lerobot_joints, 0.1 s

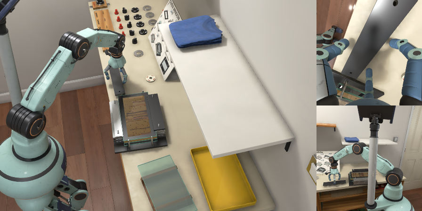R joints -46 54 68 -3 56 47, 408 460 46, -7 1 -100, 100 0 -7, 92, tips 0 -55 147, 47 27 147, -47 26 147. Torso joints 284. Base. Camera 296 -1136 1491, 14 67 -73, 97 -24 -3
{"j1.pos": -45.7, "j2.pos": 53.6, "j3.pos": 67.8, "j4.pos": -2.6, "j5.pos": 55.9, "j6.pos": 46.9, "grip.pos": 65, "thumb_x.pos": 0.0, "thumb_y.pos": -54.5, "thumb_z.pos": 146.8, "index_x.pos": 47.0, "index_y.pos": 27.5, "index_z.pos": 147.0, "middle_x.pos": -46.6, "middle_y.pos": 26.4, "middle_z.pos": 146.6, "t1.pos": 283.9, "forward.pos": 0.0, "left.pos": 0.0, "turn_left.pos": 0.0}

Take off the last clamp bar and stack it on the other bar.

{"j1.pos": -45.9, "j2.pos": 50.1, "j3.pos": 67.9, "j4.pos": -2.5, "j5.pos": 59.4, "j6.pos": 46.8, "grip.pos": 69, "thumb_x.pos": 0.0, "thumb_y.pos": -57.1, "thumb_z.pos": 146.7, "index_x.pos": 49.4, "index_y.pos": 28.7, "index_z.pos": 146.9, "middle_x.pos": -49.1, "middle_y.pos": 27.8, "middle_z.pos": 146.5, "t1.pos": 284.0, "forward.pos": -0.1, "left.pos": 0.0, "turn_left.pos": 0.0}
